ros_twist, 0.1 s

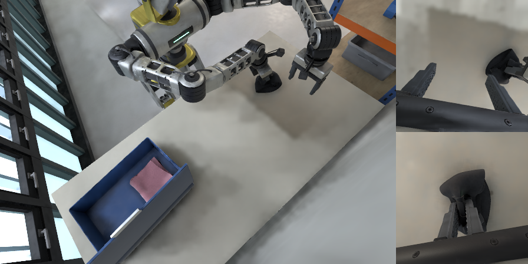R 362 242 50, 14 35 -93, 94 -35 1, 14. L 530 221 181, -1 0 -100, -100 -1 1, 85. Base. Camera 724 -338 883, -39 19 -90, 63 77 -11

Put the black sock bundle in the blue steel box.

right_twist: {linear: {x: -0.001, y: 0.001, z: 0.184}, angular: {x: 0.00, y: 0.00, z: 0.00}}
right_gripper: {position: 0.008}
left_twist: {linear: {x: 0.000, y: 0.000, z: 0.000}, angular: {x: 0.00, y: 0.00, z: 0.00}}
left_gripper: {position: 0.085}
cmd_vel: {linear: {x: 0.000, y: 0.000}, angular: {z: 0.00}}
